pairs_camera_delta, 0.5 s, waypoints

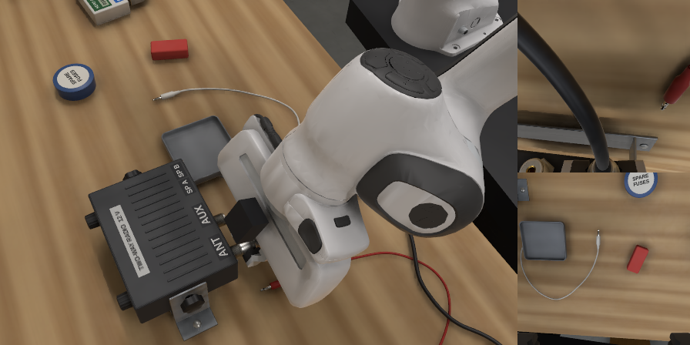R -145 -311 618, -8 67 74, -46 -68 57, 80. L -12 84 626, -47 60 65, 45 79 -41, 17. Camera 619, 3 -57 -82

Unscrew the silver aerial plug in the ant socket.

R: position x=+0 y=+0 z=+0 rotation rx=+0.0 ry=+0.1 rz=-0.1 | L: position x=+1 y=+2 z=+1 rotation rx=+20.5 ry=-8.3 rz=+6.4 grip=-17
